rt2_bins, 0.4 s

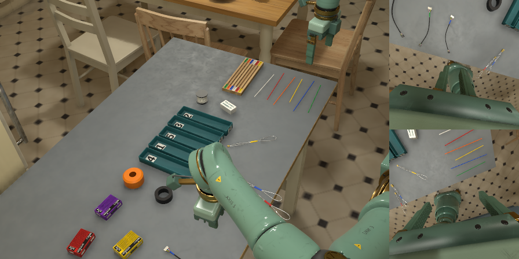R 503 -219 276, 0 0 -100, 0 -100 0, 110. L 407 421 217, 6 -11 -99, 26 -96 12, 24. Camera 52 844 1032, 49 -52 -70, -76 -64 -6

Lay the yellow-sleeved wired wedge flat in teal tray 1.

0 128 128 128 128 128 128 0 132 134 111 93 130 177 199
